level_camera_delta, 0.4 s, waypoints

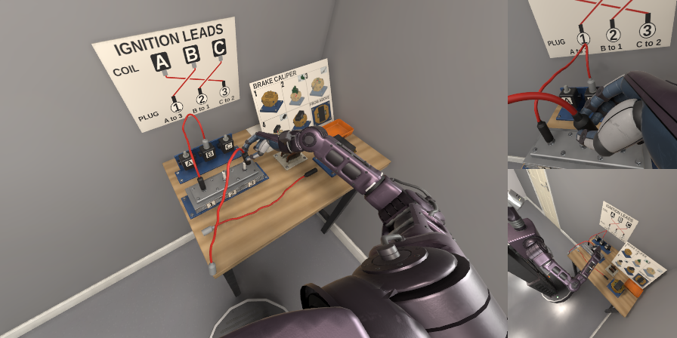R -22 452 416, -73 62 -30, -41 -4 91, 11, tips 12 26 104, 21 50 105, 5 51 104, -9 36 47, -18 35 43. Base. Head -23 51. Camera 675, 0 78 62, 100 0 0

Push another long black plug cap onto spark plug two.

R442520515489522527489t503517494i497488495m500494498r500500500l500500500 B500500500 E500499
